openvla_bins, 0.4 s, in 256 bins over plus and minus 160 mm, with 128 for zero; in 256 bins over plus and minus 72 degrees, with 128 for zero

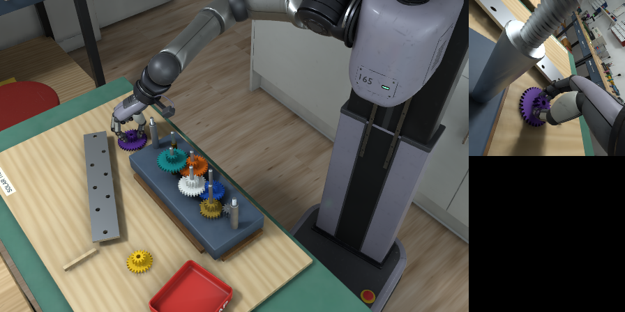R -249 -50 1183, -1 67 74, -98 14 -13, 20, tips 13 22 104, 21 55 105, 5 55 105, -8 36 47. Base. Camera 1730, 1 -68 -74

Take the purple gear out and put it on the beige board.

128 126 126 128 128 128 110 128 121 128 128 137 128 128 137 128 128 127 130 128 128 128
